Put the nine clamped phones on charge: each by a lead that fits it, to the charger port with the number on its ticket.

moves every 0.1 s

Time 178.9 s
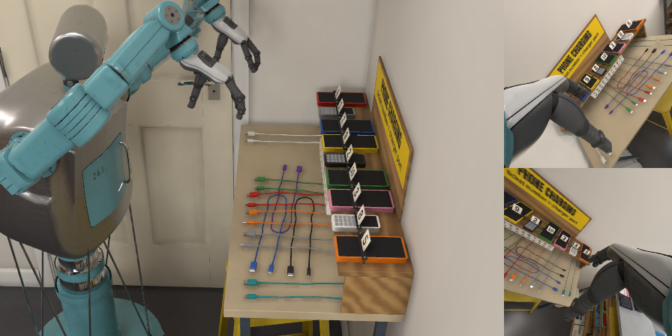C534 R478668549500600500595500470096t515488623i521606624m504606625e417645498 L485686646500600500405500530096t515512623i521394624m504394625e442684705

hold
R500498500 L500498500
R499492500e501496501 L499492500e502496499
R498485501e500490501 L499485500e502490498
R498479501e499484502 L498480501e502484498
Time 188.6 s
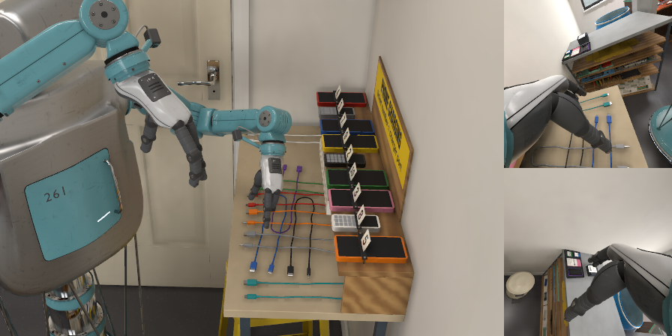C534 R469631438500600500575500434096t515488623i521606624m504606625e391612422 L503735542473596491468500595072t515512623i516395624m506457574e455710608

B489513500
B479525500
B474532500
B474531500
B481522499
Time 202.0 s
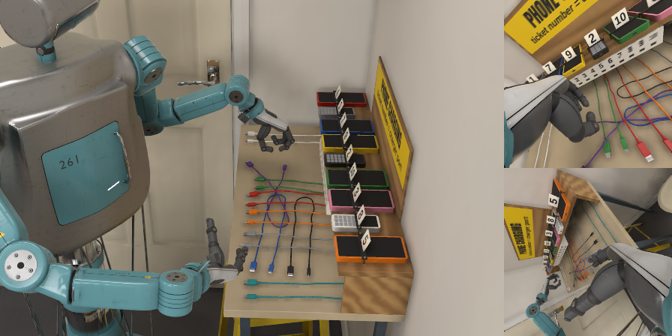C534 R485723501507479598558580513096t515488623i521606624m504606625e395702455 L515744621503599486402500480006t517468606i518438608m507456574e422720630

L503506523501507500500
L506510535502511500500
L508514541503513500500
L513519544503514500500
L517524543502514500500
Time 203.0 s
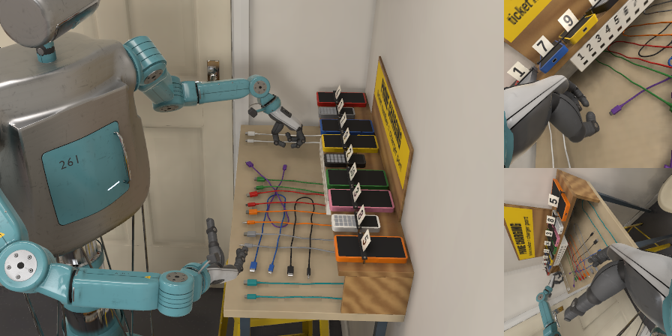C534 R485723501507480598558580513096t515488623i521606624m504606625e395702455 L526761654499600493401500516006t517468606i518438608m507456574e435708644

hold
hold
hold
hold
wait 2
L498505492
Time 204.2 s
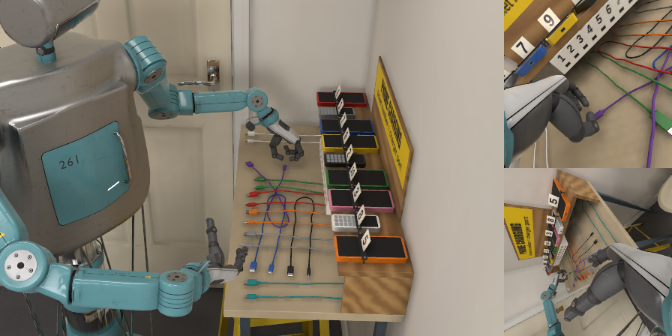C534 R485723501507479598558580513096t515488623i521606624m504606625e395702455 L525768644499600493401500516006t517468606i518438608m507456574e432713639

L497519486
L499518495
L500511499
hold
hold
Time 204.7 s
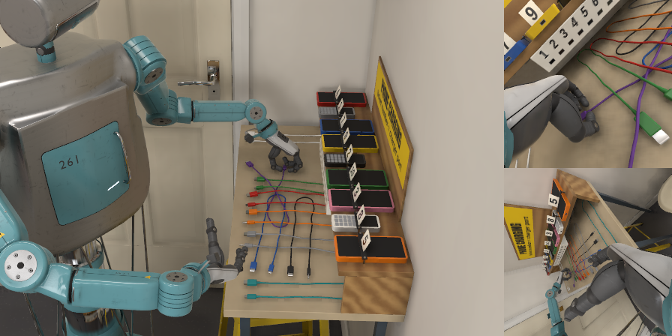C534 R485723501507479598558580513096t515488623i521606624m504606625e395702455 L524775640499600493401500516006t517468606i518438607m507456574e432716636

Lt500497500i500502500
Lt500495500i500504500
hold
Li500504500
Li500504500
Li500504500
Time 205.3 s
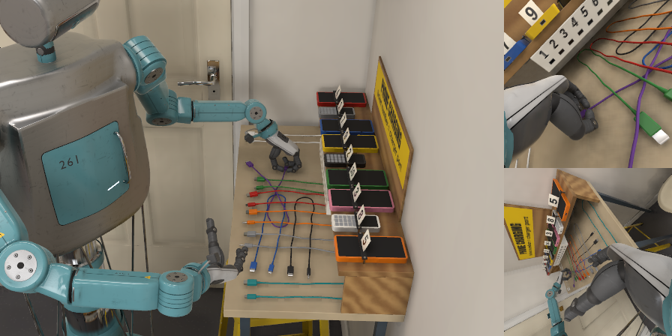C534 R485723501507479598558580513096t515488623i521606624m504606625e395702455 L524775640499600493401500516000t517463606i518443607m507456574e432716636

Lt500499500i500504500
Lt500498500i500504500
Li500504500
Lt500501500i500500501
Lt501497498i501503498m500500499
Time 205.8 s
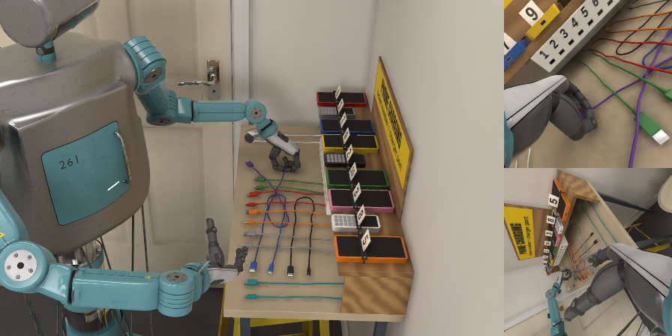C534 R485723501507479598558580513096t515488623i521606624m504606625e395702455 L524774640499600493401500516000t517462607i519446608m507456574e432716636

Lt501496498i501504498m500500497
hold
L500501500i500503499m500500497
Lm500500497
hold
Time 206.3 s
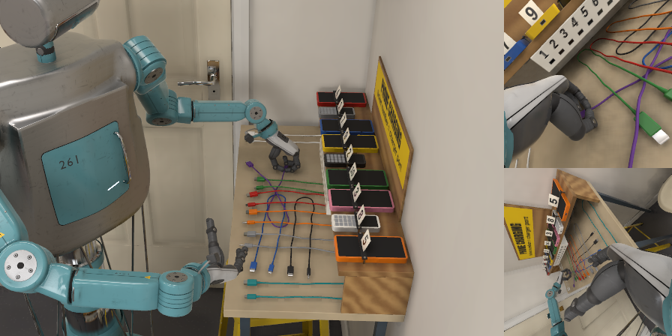C534 R485723501507479598558580513096t515488623i521606624m504606625e395702455 L524775640499600493401500516000t518462606i519447607m507456571e432716636

hold
L498490502500497500500
L496481504500492500500
L491483510500481500500e484507491
L486493515500471500500
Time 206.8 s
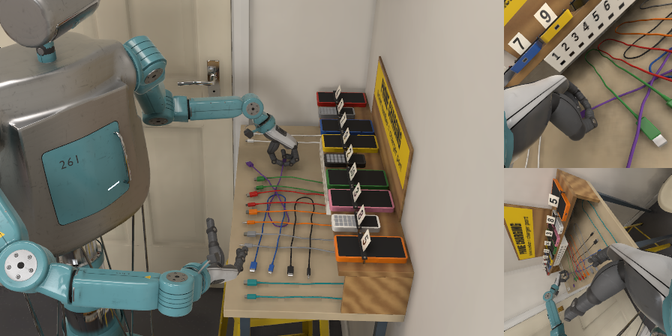C534 R485723501507479598558580513096t515488623i521606624m504606625e395702455 L522769642500600493400500502000t518462606i519447608m507456569e428716635

L483499517500466500500
L483501518500465500500
L483501518500465500500
L482501518501465500500
L481503518501465501500
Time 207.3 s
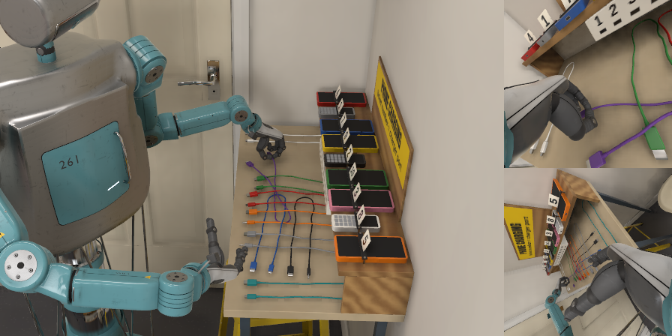C534 R485723501507480598558580513096t515488623i521606624m504606625e395702455 L513769652505600494418500443000t518462606i519447608m507456569e421725620

L481507518500468501500
L484512515500480500500
L488515511501491500500
L493510506
L498504502
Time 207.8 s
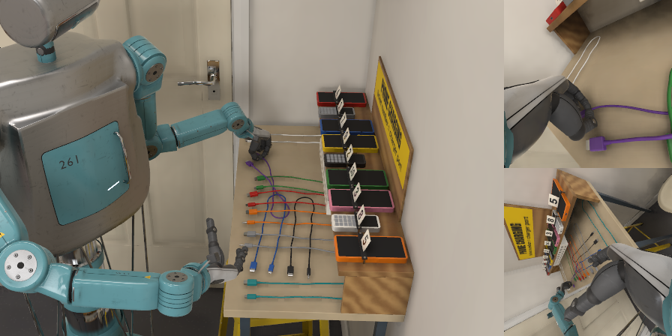C534 R485723501507480598558580513096t515488623i521606624m504606625e395702455 L505774659506600496441500420000t518462606i519447608m507456569e421729611

L500501500
hold
hold
Lt500497499
Lt500501499i500498499m500500502
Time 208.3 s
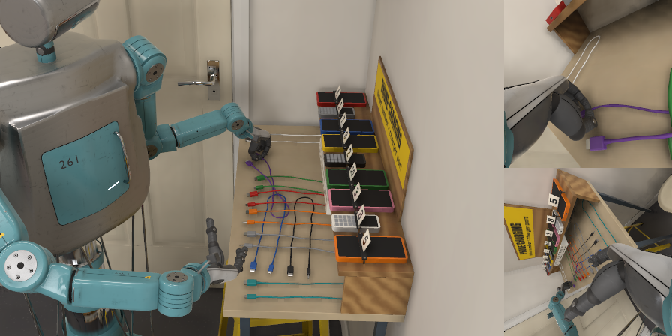C534 R485723501507479598558580513096t515488623i521606624m504606625e395702455 L505774659506600496440500420000t518462606i519447608m507456569e421729611

Lt500505500i499493500
Lt500507501i499491500
Lt500506501m500500502
Lm499500502
hold
Lm500500502
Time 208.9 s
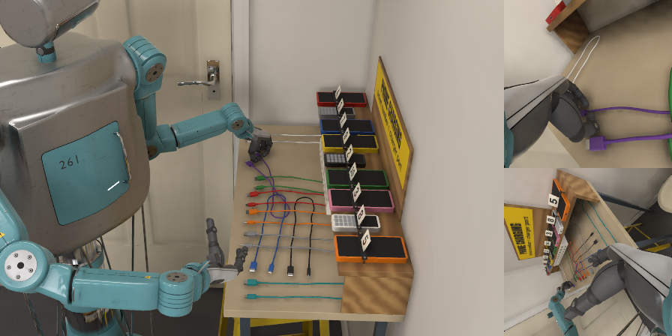C534 R485723501507479598558580513096t515488623i521606624m504606625e395702455 L505774659506600496440500420006t518468606i518438608m506456573e421729611

L500496500
L500490500
L500483500
L500479500
L500479500
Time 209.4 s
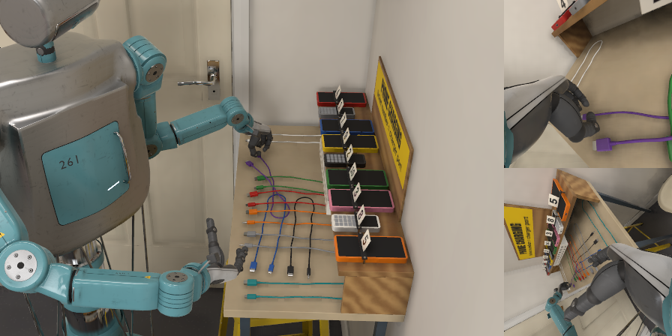C534 R485723501507479598558580513096t515488623i521606624m504606625e395702455 L505768658506600496440500420007t518468606i518437608m507457574e421728612

L500484500
L500490500
hold
hold
hold
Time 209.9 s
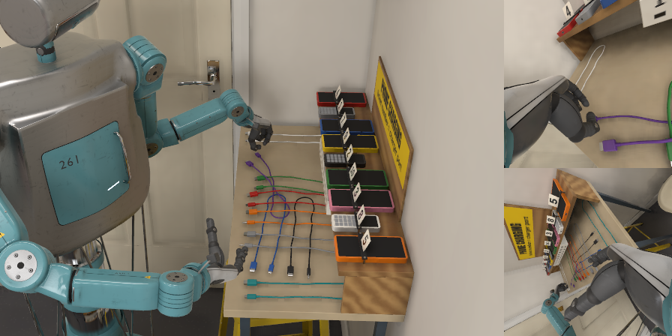C534 R485723501507479598558580513096t515488623i521606624m504606625e395702455 L505763658506600496440500420007t518468606i518437608m507457574e421728614

L502496490499506500500t500501500
L503492479499513500500
L505488468498520500500
L507486460497525499500
L508484455497528499500
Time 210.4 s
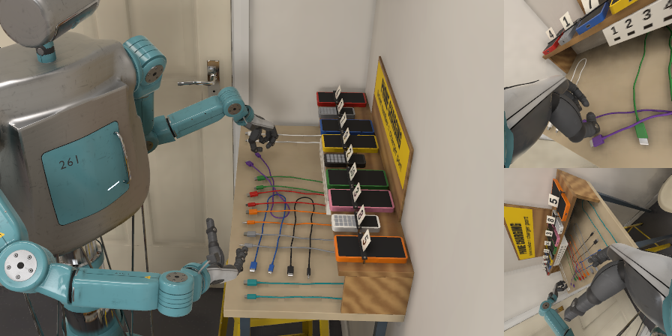C534 R485723501507479598558580513096t515488623i521606624m504606625e395702455 L508759646505600492421499438007t518469606i518437608m507457574e417726616

L508483451497531499500
L508483449497532499500
L509483449496532500500
L510482450496531500500e513488526
L509482451496531499500e517484530
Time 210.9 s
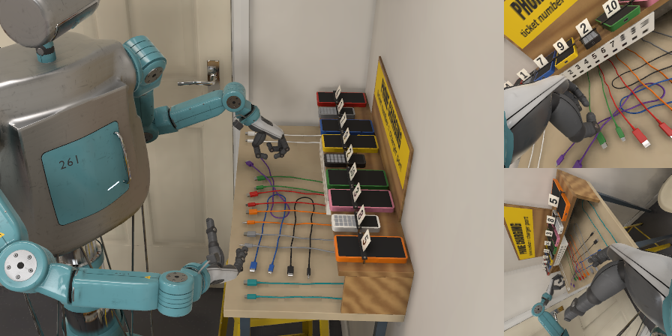C534 R485723501507479598558580513096t515488623i521606624m504606625e395702455 L512751622500599487401498485007t518469606i518437608m507457574e419722626

L507485456496528499500e520487524
L506487462497524500500
L506489470498518500500
L504492479498513499500
L502496490
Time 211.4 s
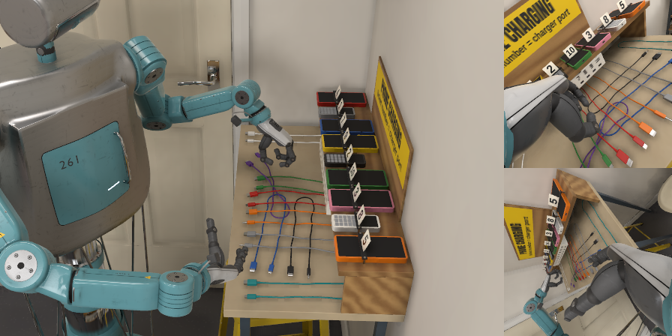C534 R485723501507479598558580513096t515488623i521606624m504606625e395702455 L515743601495598483404500529007t518469606i518437608m507457574e429718634

L501499497499502500500
hold
hold
hold
B503497500
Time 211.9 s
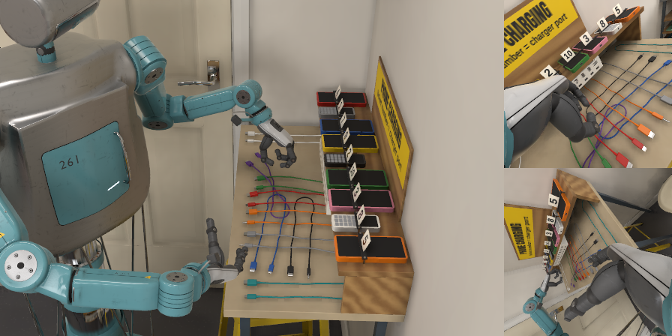C534 R485723501507479598558580513096t515488623i521606624m504606625e395702455 L516743600494598483405500531007t518469606i518437608m507457574e430717634

B511488500
B521476499
B529467499
B531465499
B527469500
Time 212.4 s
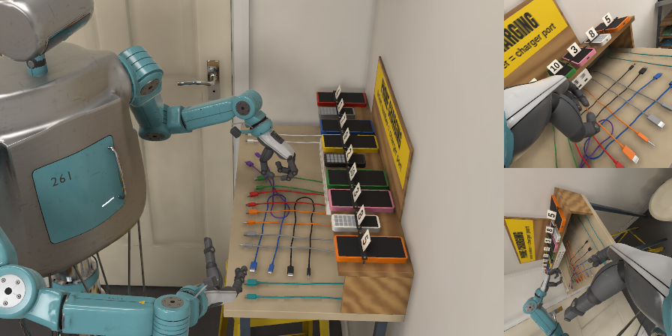C534 R485723483507479598558580513096t515488623i521606624m504606625e394702437 L516743582494598483405500531007t518469606i518437608m507457574e430717616

B518479500
B507492500
hold
hold
L499502491499506500500 B501499500
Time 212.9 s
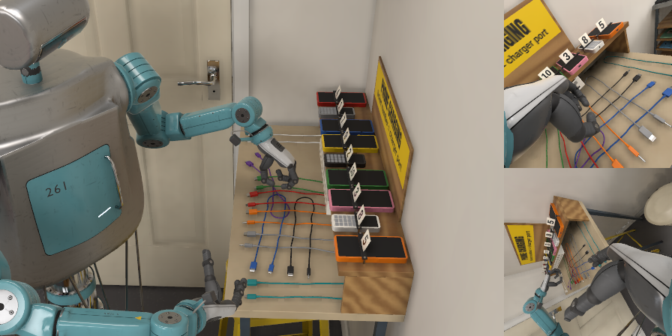C534 R485723477507480598558580512096t515488623i521606624m504606625e394702430 L516743576494598483405500531007t518469606i518437608m507457574e430717609

L498502477499513501500
L498504466499520501500
L498506462498525501500
L498507458497528502500
L497507452497530502500
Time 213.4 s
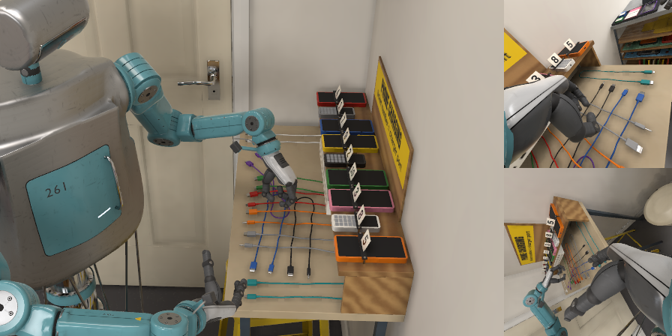C534 R485723476507480598558580512096t515488623i521606624m504606625e394702429 L514746558486598484423500564007t518469606i518437608m507457574e440716609

L496511450498531502500
L495515451498531502500
R500500500 L495520452498531502500e538503474
L495522452498530503500
L495521456499527502500
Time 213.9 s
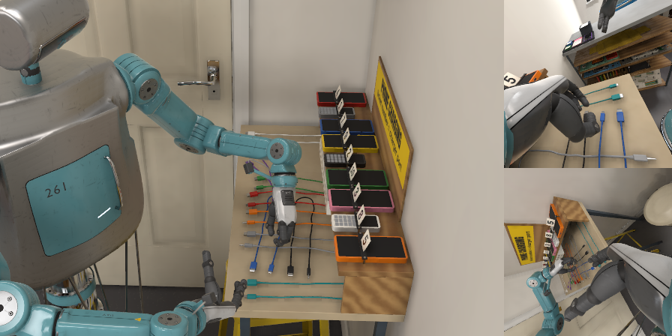C534 R485723476507480598558580512096t515488623i521606624m504606625e394702429 L512754532474596492470500595007t518469606i518437608m507457574e461716599

L495518463499523502500
L496514472499518501500
L498510480499512501500
L499505490500506501500
L499501497500502500500
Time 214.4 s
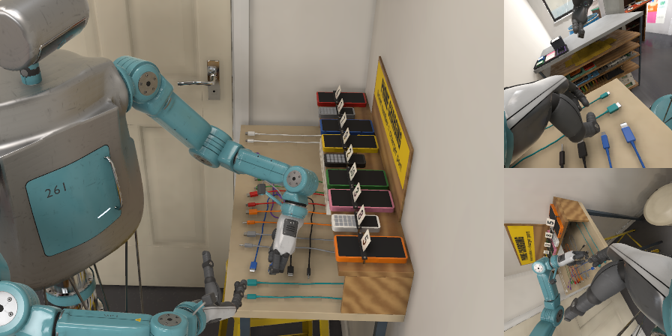C534 R485723475507479598558580512096t515488623i521606624m504606625e394702429 L510761519471596499498500600007t518469606i518437608m507457574e471717586

hold
hold
hold
hold
hold
L494508499
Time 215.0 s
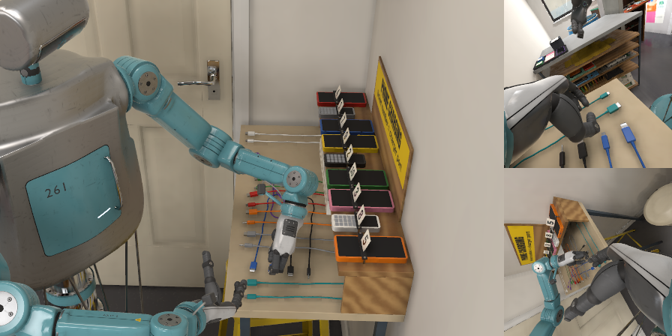C534 R485723475507479598558580512096t515488623i521606624m504606625e394702429 L510761519471596500499500600007t518469606i518437608m507457574e471717586

L488516497
L485522496
L486524497
L489524498
L495520499
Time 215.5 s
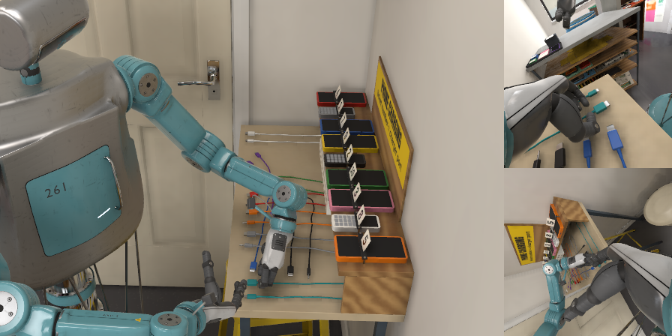C534 R485723475507480598558580512096t515488623i521606624m504606625e394702429 L504772517471596500499500600007t518469606i518437608m507457574e466720585

L499512500
hold
Li500499500
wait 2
Lt499495500i500504500
hold
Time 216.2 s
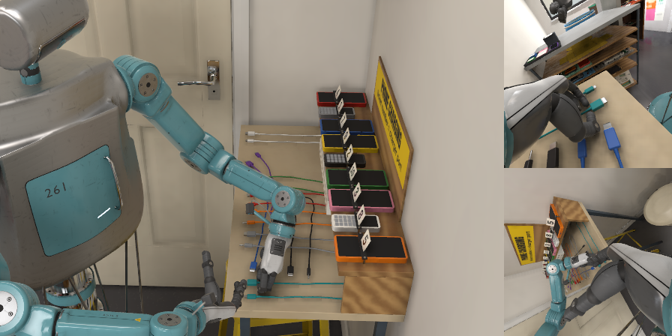C534 R485723475507479598558580512096t515488623i521606624m504606625e394702429 L504775517471596499499500600005t518468606i518439608m507457574e465721585

Li500505500
Li501505500
hold
Lt500499501i501504501
Lt500502500i500501500
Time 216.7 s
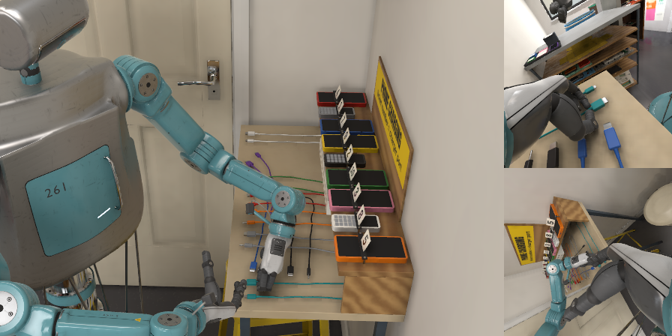C534 R485723475507479598558580512096t515488623i521606624m504606625e394702429 L504775517471596499499500600000t518464606i519445608m507457574e465721585

Lt500498499i500503498m500500499
Lt501494497i501506496m500500497
Lt501493497i501507497
Lt501496499i501504499m500500497
Lt500496499m500500497
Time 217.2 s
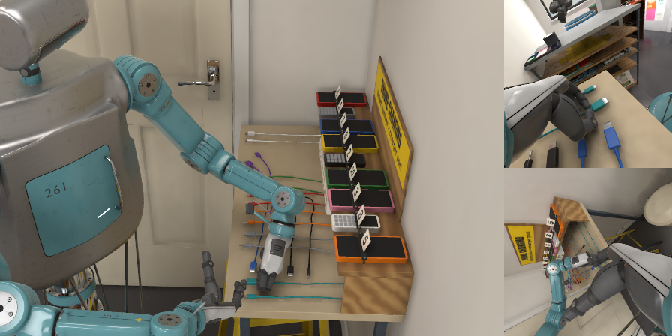C534 R485723475507479598558580512096t515488623i521606624m504606625e394702429 L504775517471596499499500600000t518462605i519447606m507456571e465721585

Li501504498m500500497
Lt500494498i500505498m500500497
Lt501493497i501506497m500500497
L500498500i501507497m500500497
L500487500t501492496m500499498
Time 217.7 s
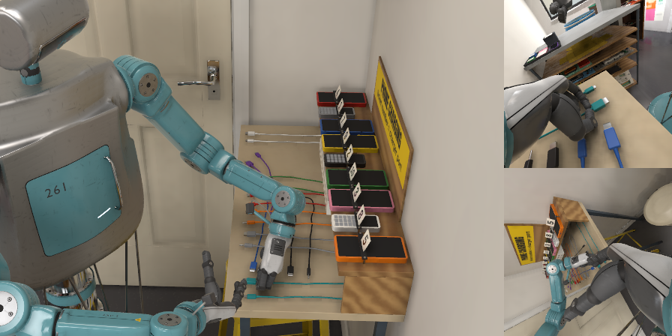C534 R485723475507479598558580512096t515488623i521606624m504606625e394702429 L503774517471596500499500600000t518462606i520448607m507456566e465721585

L501474502500497500500t501491496i501508496
L503468509500487500500t501490495i502509495
L506468516500477501500t501492496i501507496m500500499e482499524
L508474521499470501500t501490495i501509495m500500498
L508481523499467501500t501488493i502511493
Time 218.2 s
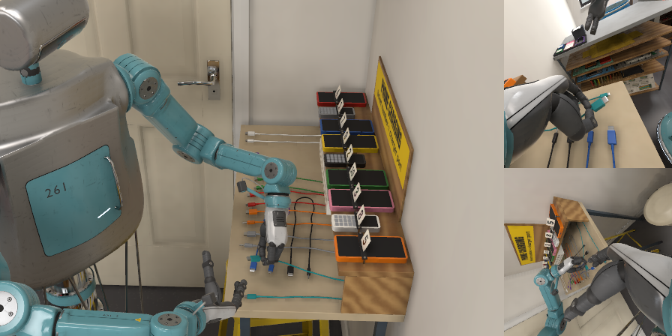C534 R485723475507479598558580513096t515488623i521606624m504606625e394702429 L506759524472595489464501593000t518462606i520448608m507456564e459720595

L509485523500465500500
L509485523500465500500t502487492i502512492
L508485523500465500500t502486492i502513492e465508504
L508485523500465501500i502513491m500500501e466510496
L508485523500465501500t502485491i503514491
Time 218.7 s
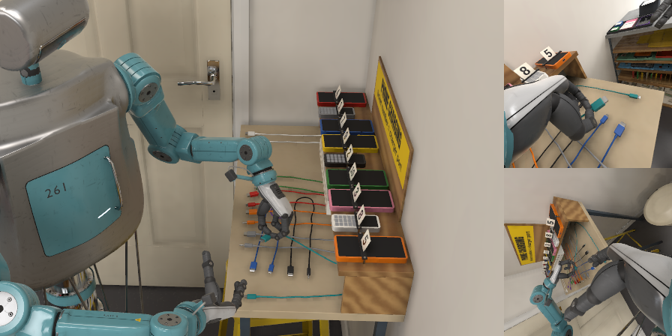C534 R485723475507480598558580512096t515488623i521606624m504606625e394702429 L511751536484595474415500553000t518462606i519448608m507456564e441723599

L508486523500465500500i503514490
L508489523500465500500t502484490i503515490
L509491522500465500500
L510496521500465501500t503483489i504516489m500500499e487510479
L510501521501465501500e495504491
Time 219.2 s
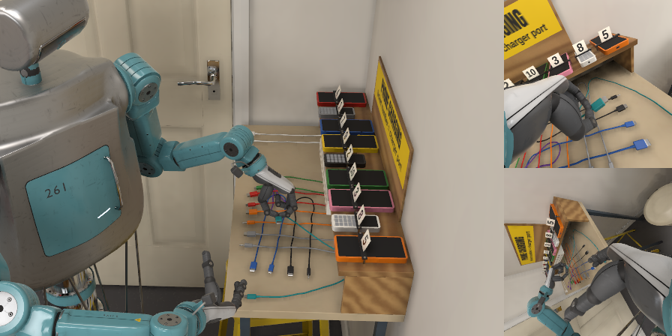C534 R485723475507479598558580513096t515488623i521606624m504606625e394702429 L516746548503595469400500491000t517462606i519448608m507456564e430728590

L511504521501465500500t503481488i504517487e500502494
L512504521501465500500e504503493
L512504520500465500500e509503491
L512503520500465500500e513504487
L512504521500465500500e517504486
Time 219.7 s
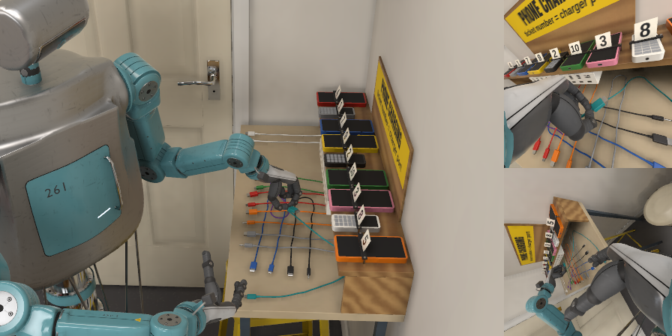C534 R485723475507480598558580512096t515488623i521606624m504606625e394702429 L523748560521595477426500433000t517462607i519448608m507456563e433729586

L512504521500465500500e521504484
L512504520501465500500e522505478
L512505518500466501500e523504471
L512509512500468501500e522503468
L512513507501472500500e521501470
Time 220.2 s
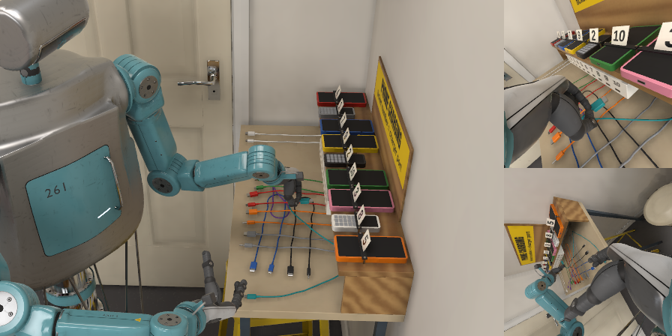C534 R485723475507480598558580512096t515488623i521606624m504606625e394702429 L530751570530595493479499402000t517462607i519448608m507456563e444731574

L510513502501478500500e517500476
L507511500500485500500
L503506500500492500500t503483490i504516489m500499499
L501502500t502487493i503512492
Lt501491495i502509494
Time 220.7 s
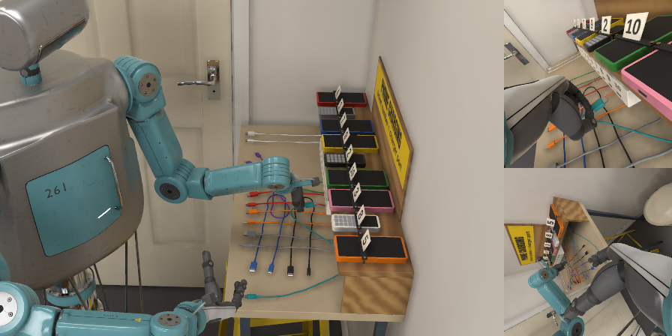C534 R485723475507480598558580512096t515488623i521606624m504606625e394702429 L532755570531595499498500400000t517462607i519448609m507455562e450731566

hold
hold
hold
hold
hold
L503499500500500505500
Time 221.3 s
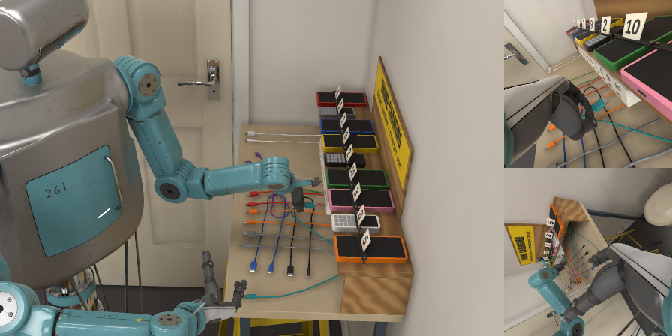C534 R485723475507480598558580512096t515488623i521606624m504606625e394702429 L532755570531595499497500400000t517462607i519448609m507455562e450731566

L506498500500500509500
L508497500501500512500
L508497500501499512500e523492489
L509498500e516494487
L508499499500500503500e508496490
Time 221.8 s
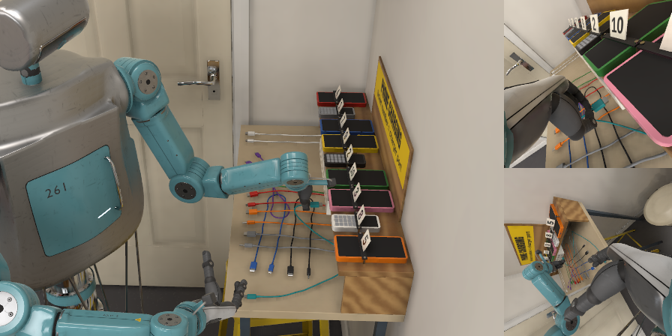C534 R485723475507480598558580512096t515488623i521606624m504606625e394702429 L536754570515599499498500400000t517462607i519448609m507455562e460727562

Le503498495
L502500500
hold
L500500500
hold
hold
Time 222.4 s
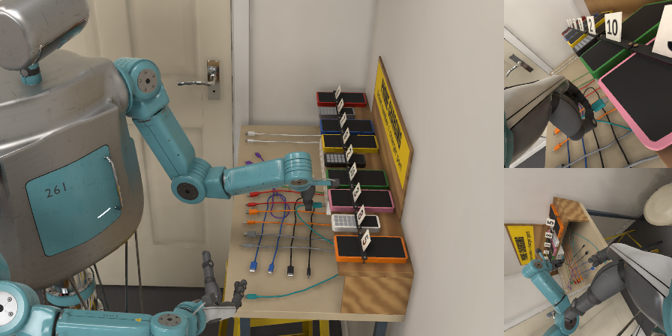C534 R485723475507479598558580513096t515488623i521606624m504606625e394702429 L537754570514599499498500400000t517462607i519448609m507455562e461727561

L501500499
L503500498
L506500498
L506500499
L504499500t502490494
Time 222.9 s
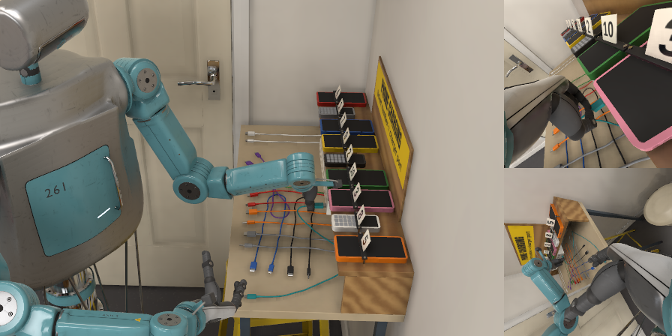C534 R485723475507479598558580513096t515488623i521606624m504606625e394702429 L538754570513599500498500400000t517462607i519448609m507455562e462726560

L503499500t502488493i502511492
Lt502486492i503513491
Lt503485491i503514490
Lt503483489i503516488
hold
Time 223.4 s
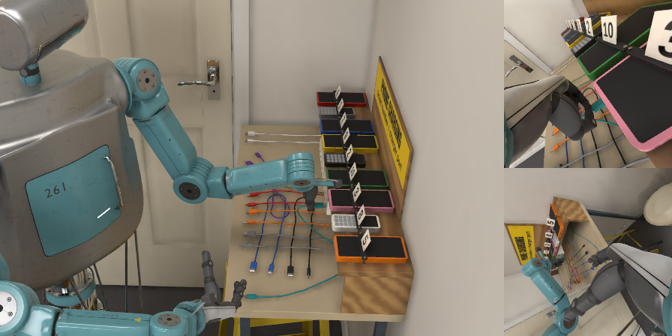C534 R485723475507479598558580513096t515488623i521606624m504606625e394702429 L538754570513599500498500400000t517461607i519448609m507455562e463726560

L504500500t503485491i503514490
L506500500t503486492i503513491
L508499499t503487492i503512491
L508499499t503488493i503512492
L509499500500501499500i503511492
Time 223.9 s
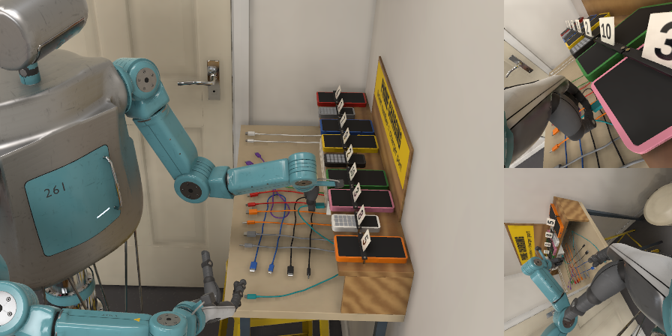C534 R484723475507479598559580512096t515488623i521606624m504606625e394702429 L539754570513599500498500400000t516461607i519448609m507455562e464726560

L509499500
Lt503489494
hold
L504499500
L503500500
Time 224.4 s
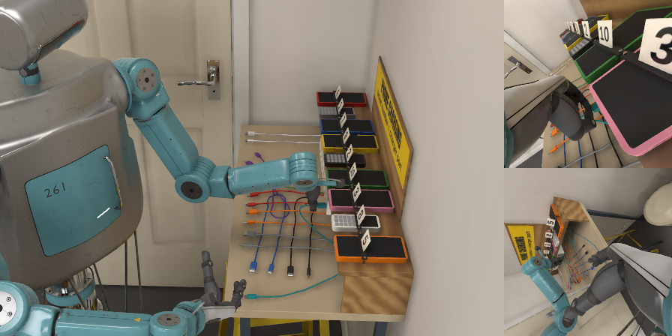C534 R485723475507479598559580512096t515488623i521606624m504606625e394702429 L540754569514599499497500400000t516461607i519448609m507455562e464725560

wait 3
Lt503490494i502510493m500500501
Lt502495496i501504495m500502503
Lt502502499i500496498m500501508
Lt501506500i499491499m500502509
Li499491500m500500506
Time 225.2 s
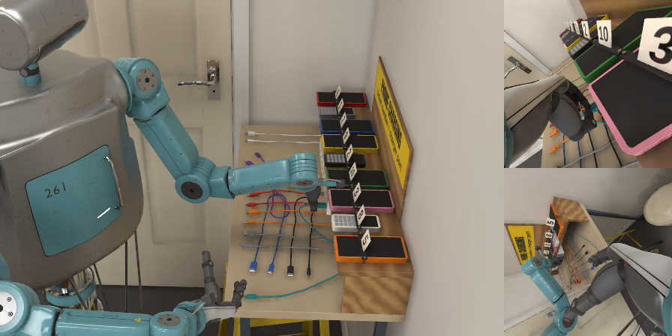C534 R485723475507479598558580513096t515488623i521606624m504606625e394702429 L540754569514599499497500400000t517462605i519445607m507456569e464725560

L502499500t501507502i499492501
Lm499500502
Lt502504501i499500500m499500503
L499498500500500499500i500502500
L492492500500501496500t501500500i500502500
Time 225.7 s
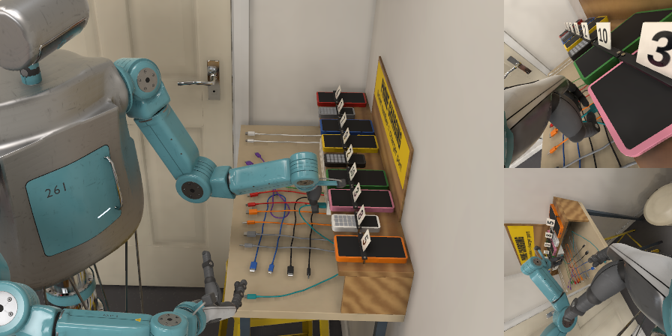C534 R485723475507479598558580512096t515488623i521606624m504606625e394702429 L541753569515599500497500400008t518470607i518438608m506457574e464725560

L482486501499503493500t500498500
L473485501499507492500
L470487502499509491500
L474490501499508492500
L481493501499505495500
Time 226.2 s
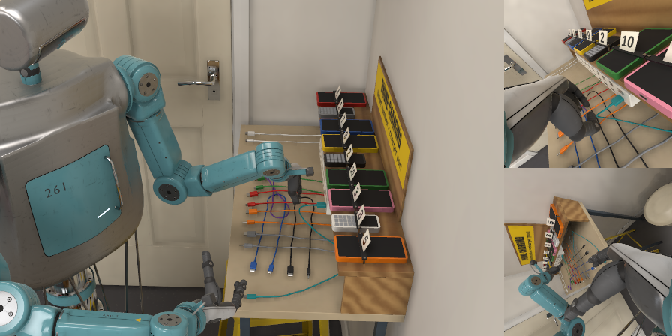C534 R485723475507479598558580513096t515488623i521606624m504606625e394702429 L529746570529596495486500401006t518468607i518438608m506457574e447731566

L491497501
L498500500500501500500
L500500500
hold
hold
